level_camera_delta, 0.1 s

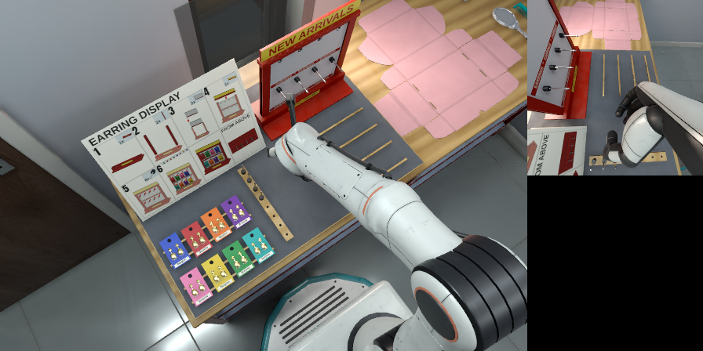R 63 964 435, -50 83 26, 87 47 17, 21, tips 24 37 155, 24 97 157, 9 62 105, -14 57 94, -30 55 84. Base. Camera 1096, 0 93 36, 100 0 0

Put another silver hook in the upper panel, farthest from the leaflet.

R484511472496485480499t500501500i500500500m500500499r500500500l500500500 B500500500
